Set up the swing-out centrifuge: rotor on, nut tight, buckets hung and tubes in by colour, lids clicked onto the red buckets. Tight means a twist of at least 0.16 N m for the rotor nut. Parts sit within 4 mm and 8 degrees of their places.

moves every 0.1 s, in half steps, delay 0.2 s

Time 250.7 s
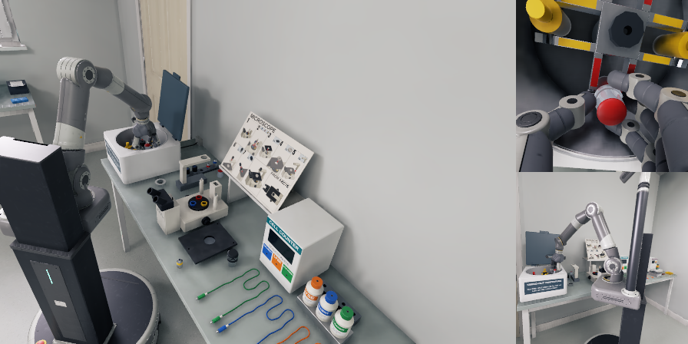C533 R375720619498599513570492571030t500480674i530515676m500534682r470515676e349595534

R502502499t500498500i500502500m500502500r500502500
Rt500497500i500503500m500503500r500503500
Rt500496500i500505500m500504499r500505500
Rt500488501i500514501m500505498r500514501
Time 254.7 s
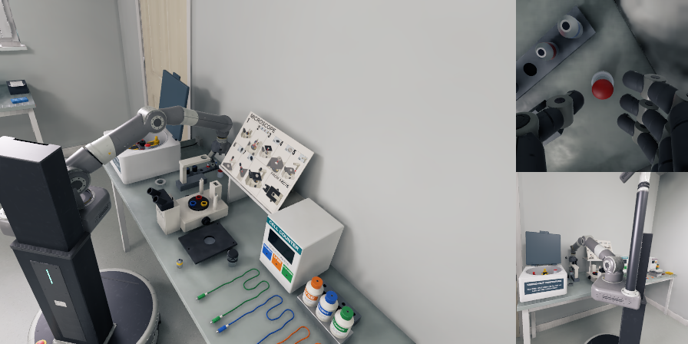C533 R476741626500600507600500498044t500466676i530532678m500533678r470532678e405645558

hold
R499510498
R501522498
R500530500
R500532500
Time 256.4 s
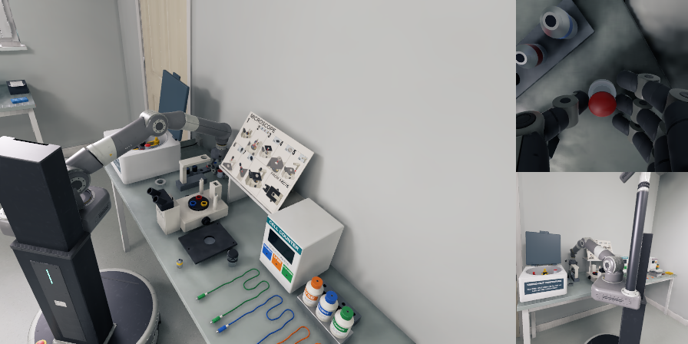C533 R476751626500600507600500498033t500471676i530528678m500527678r470527678e406650559

Rt500503500i500497500m500497500r500497500
hold
Rt500505499i500498500m500496499r500498500
Rt500508497i500496499m500494498r500496499
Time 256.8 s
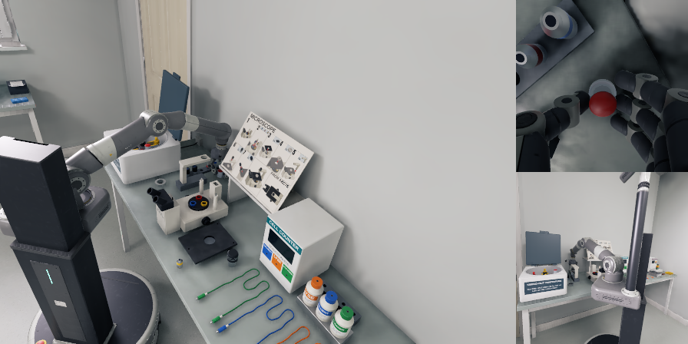C533 R476751626500600507600500498028t500474676i530523678m500525679r470523678e406650559

Rt500509497i500496499m500493498
Rt500509497i500496499m500492498r500496499
Rt500507498
Rt500507498m500490497
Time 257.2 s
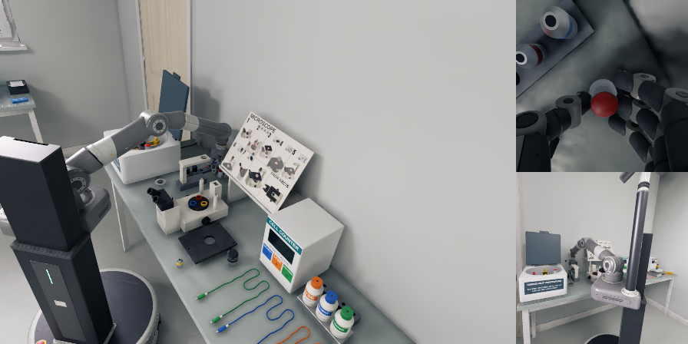C533 R476751626500600507600500498025t500477675i530519677m500525679r470519677e406650559

Ri500498499
R500498500t500508498m500489497r500498500
R499484498t500510497i500497499m500488496r500497499
R499466496m500487496
R499440496
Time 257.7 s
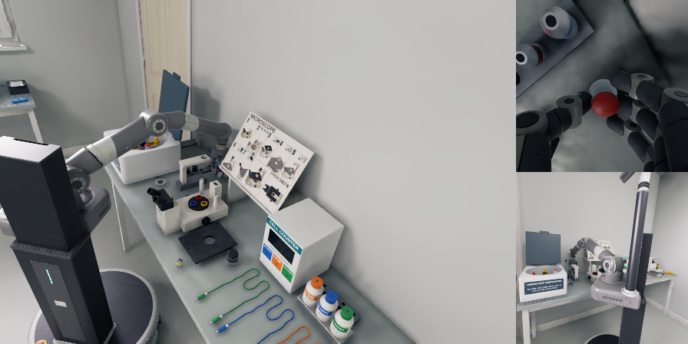C533 R476751626500600507600500498024t500478675i530517676m500525679r470517677e406649559

R499420496t500508497
R499408498t500507498m500489497r500501500
R499402496498500501500i500501500
R491396490t500506498i500501501r500501501
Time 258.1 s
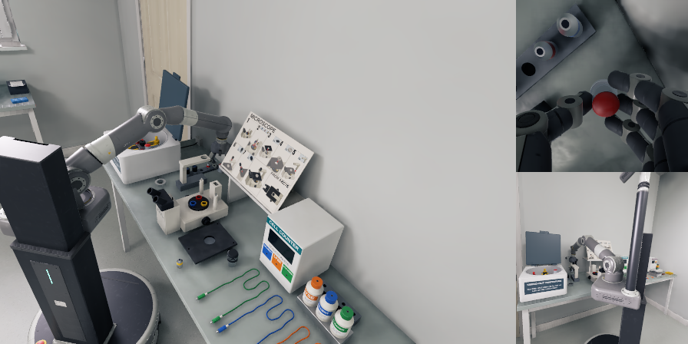C533 R476734625500600508600500498024t500478675i530515676m500525679r470515676e403642557

R478394481498498501500m500488497
R454404463500496500500e444416478
R436420447500494500500t500505499m500490497e416404482
R425426440498492501500t500504499i500501500m500491497r500501500e403408479
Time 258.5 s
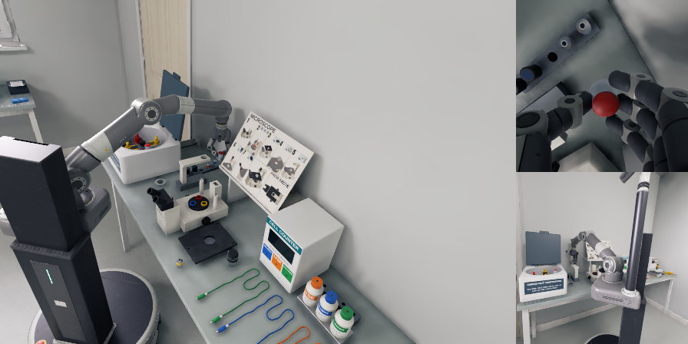C533 R473714622500600507600500499024t500478675i530516677m500525679r470517677e396628553

R413436435498492501500e406408462
R402448430499490502500t500503499i500502500m500492498r500502500e413410439
R390464431499488502500
R381482438498488501500m500491497
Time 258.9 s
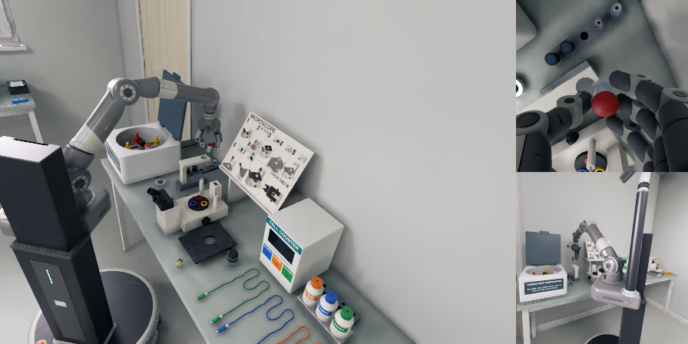C533 R452698606500600508600499506025t500477676i530517677m500525679r470518677e375606543

R376496451496488501500t500505498i500499500m500490497r500499500
R376500464496486501500t500507498m500489497
R380502479497486503500t500508498i500498500r500498500
R382502493499486502500
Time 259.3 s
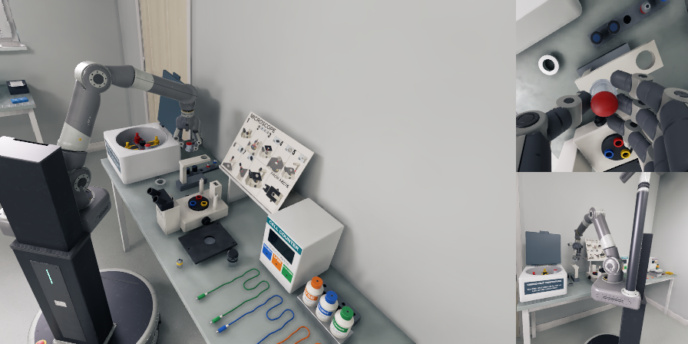C533 R430695596500600508599499514025t500477675i530518677m500525679r470518677e359593526

R387502511498486501500m500489497
R389500525498488501500t500506498m500490497
R391502541499488502500t500504499i500501500m500491498r500501500
R397502556499486502500t500502500i500502501m500492498r500502501
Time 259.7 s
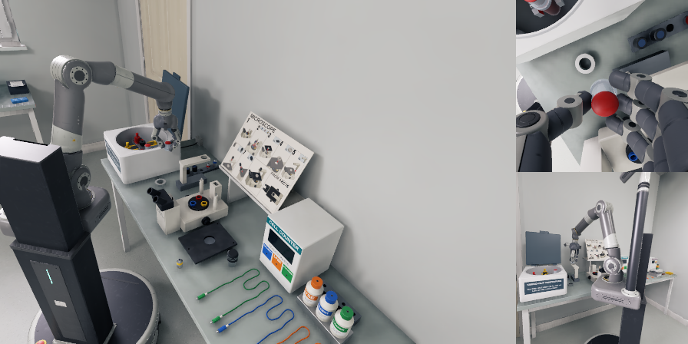C533 R404695596499600507597499524024t500477676i530516677m500525679r470517677e351589515

R399500572498486501500t500501500r500503501
R401500586500488500500i500502500m500493498
R404500602501488502500i500502500m500494498r500502500
R407500615501486502500t500502499
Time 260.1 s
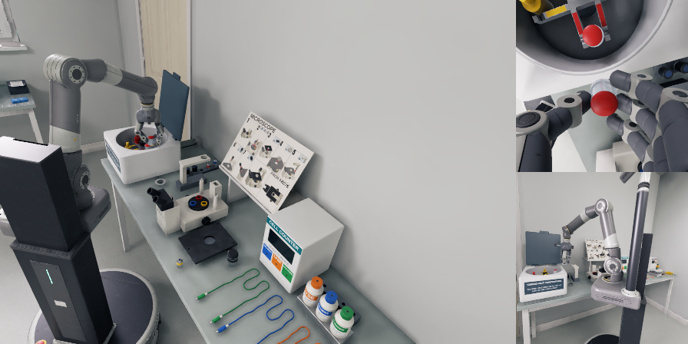C533 R379695611499600506594499534025t500476676i530518678m500524679r470519678e347590521

R414502625501488502500
R424502629502488501500t500503499m500494498
R443512607502490501500t500506498i500499500m500493498r500499500
R467528567t500508498i500498500m500492498r500498500
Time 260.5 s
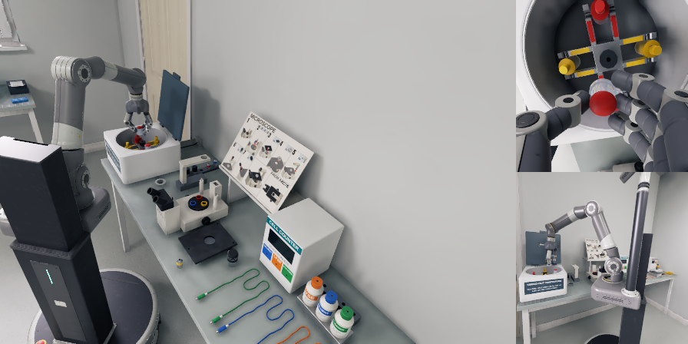C533 R361695635497600505591500542026t500475676i530519677m500524679r470520678e344599541

R486534531t500508497r500498499
R496528509
R502520501t500505498m500492498
R502508499502498499500t500504499m500492498r500501500
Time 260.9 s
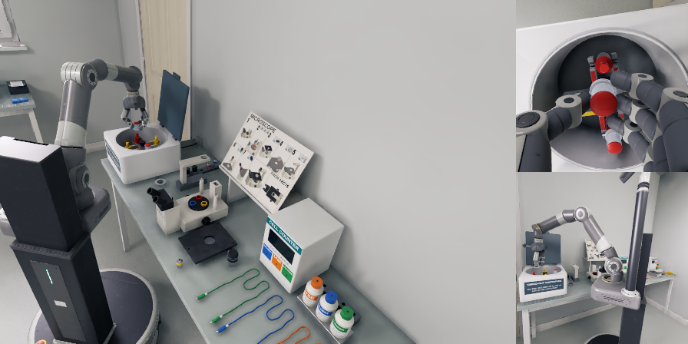C533 R354701647497600505589501545025t500477676i530518677m500524679r470518677e342605550

Rt500503499i500501500
hold
R502500499
Rt500505499
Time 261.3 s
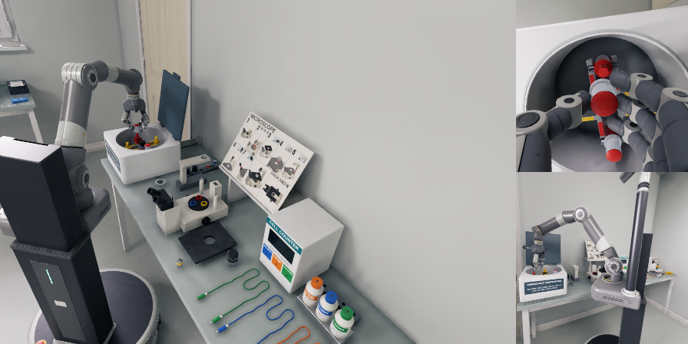C533 R354703648497600506589500546025t500476676i530518677m500524679r470518677e342605550

Ri500499499m500491497r500499500
R502500499t500506498
Ri500499500
Rm500492497
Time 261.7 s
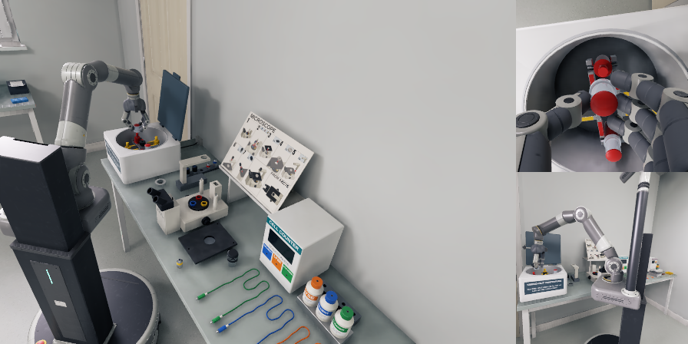C533 R355703648497600506589500546025t500476676i530517677m500524679r470518677e342605550

Rt500505499m500492498
hold
Rt500504499i500501500m500492498r500501501
R497504505498502499500
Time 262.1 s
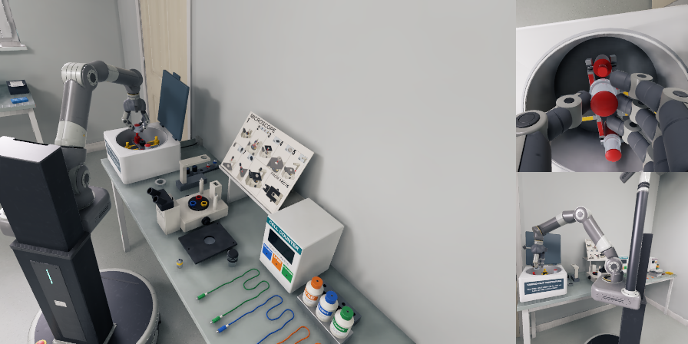C533 R355703648497600506589500546025t500476676i530517677m500524679r470518677e342605550

R494508510497502497500t500503499m500493498
R486516518493500491500i500501500r500501500
R482522524490500488500t500502499
R483528521491500490500m500494498
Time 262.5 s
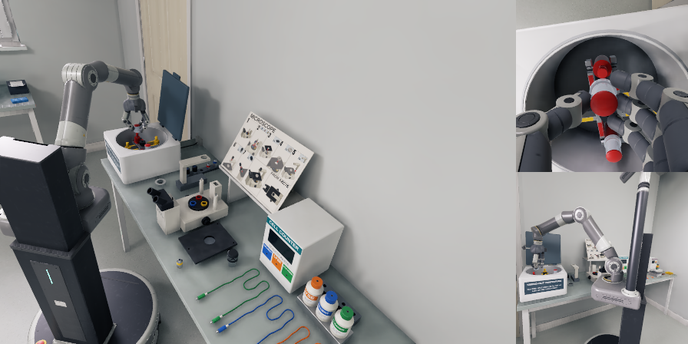C533 R354705650500600503589498545025t500476676i530518677m500524679r470519678e341607554

R491530513494500493500t500503499m500493498
R499530504t500506498m500492498r500499500
R501530502t500507498i500499500r500498500
R500522500m500491498
